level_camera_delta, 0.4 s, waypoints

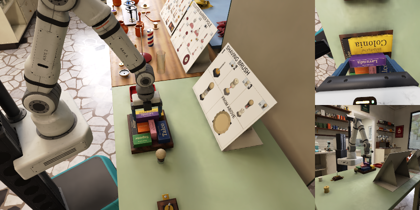R -51 721 653, 0 100 0, 98 0 18, 99. Base. Camera 1565, -1 71 71, 100 1 0

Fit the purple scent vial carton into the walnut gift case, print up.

R500510499500500500490 B500500500
